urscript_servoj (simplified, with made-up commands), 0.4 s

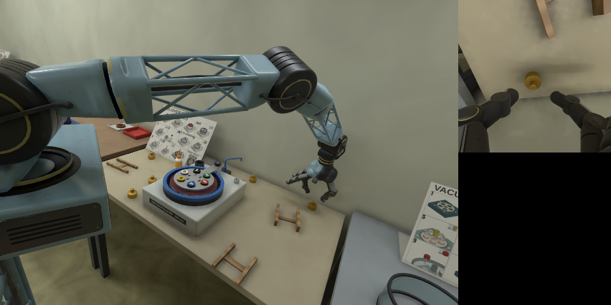R joints 9 77 24 51 -25 45 -96, 1005 36 94, 19 9 -98, -30 95 3, 52, tips 0 -39 176, 30 124 157, 0 36 178, -30 124 157. Torso joints 647. Base. Camera 162 -456 630, 52 75 -41, 85 -51 13
servoj([0.1601, 1.3368, 0.4232, 0.8902, -0.4327, 0.7933, -1.6819])
rq_move(169)
set_thumb([0.000, -0.039, 0.176])
set_index([0.030, 0.124, 0.157])
set_middle([0.000, 0.036, 0.178])
set_ring([-0.030, 0.124, 0.157])
set_torso([0.647])
set_base([0.000, 0.000, 0.0000])

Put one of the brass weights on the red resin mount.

servoj([0.1572, 1.3612, 0.4269, 0.8684, -0.4368, 0.7800, -1.7015])
set_thumb([0.000, -0.038, 0.176])
set_middle([0.000, 0.037, 0.178])
set_ring([-0.030, 0.125, 0.157])
set_base([0.000, 0.000, -0.0001])
